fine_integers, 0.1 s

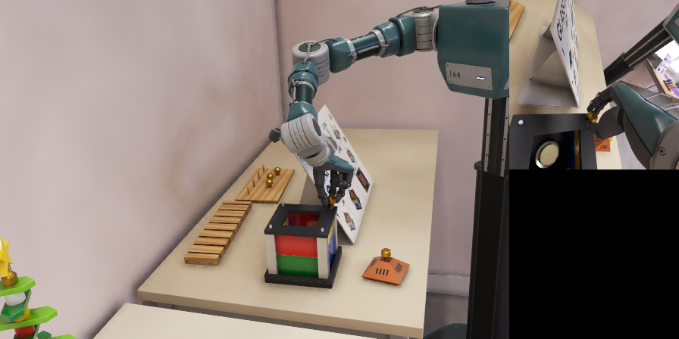R 497 -53 164, 1 0 -100, -98 -21 -1, 17, tips 16 29 125, 24 60 126, 6 62 125, -10 43 56, -22 42 51. Base. Camera 1222 891 714, -45 -81 -36, -85 51 -9
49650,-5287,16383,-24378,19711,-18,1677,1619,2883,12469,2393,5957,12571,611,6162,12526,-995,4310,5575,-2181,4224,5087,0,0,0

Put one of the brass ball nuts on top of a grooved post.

49595,-5267,16429,-24254,19872,1,200,1821,4653,11947,2211,5078,12265,584,5349,12169,-1007,4338,5558,-2144,4222,5085,6,8,-2
